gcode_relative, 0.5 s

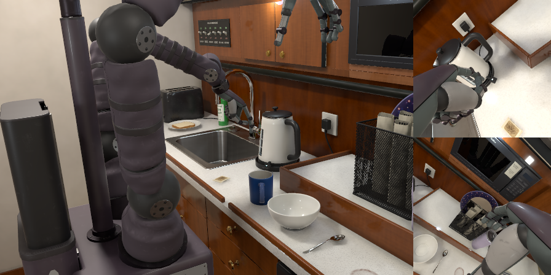R 434 -226 469, 0 0 -100, 100 0 0, 114, tips 15 -24 137, 21 109 141, 4 109 141, -13 110 136, -28 111 118. L 512 274 132, -17 0 -98, -98 0 17, 0, tips 34 -89 106, 29 -117 140, 5 -31 67, -9 -30 61, -22 -30 56. Camera -158 -970 526, 40 87 -29, 90 -43 -6

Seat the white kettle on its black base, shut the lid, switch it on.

M2
